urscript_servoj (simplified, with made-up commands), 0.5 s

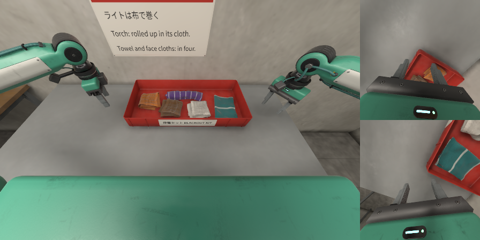R joints 105 76 -104 116 -86 89 -86, 485 -414 220, -1 0 -100, 82 57 0, 60. L joints 97 65 -91 116 94 -93 -18, 509 329 244, 1 0 -100, 93 36 1, 60. Torso joints 647. Base. Head 0 55. Camera 127 0 627, 57 0 -82, 0 -100 0
right: servoj([1.8371, 1.3242, -1.8128, 2.0188, -1.5047, 1.5602, -1.4959])
right: rq_move(115)
left: servoj([1.6870, 1.1356, -1.5819, 2.0254, 1.6475, -1.6247, -0.3144])
left: rq_move(115)
set_torso([0.647])
set_base([0.000, 0.000, 0.0000])
set_head([-0.0002, 0.9596])

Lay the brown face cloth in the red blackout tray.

right: servoj([1.8370, 1.3227, -1.8129, 2.0169, -1.5044, 1.5608, -1.4964])
left: servoj([1.6812, 1.3392, -1.5638, 2.0503, 1.6395, -1.6552, -0.2621])
set_base([0.000, 0.000, 0.0005])
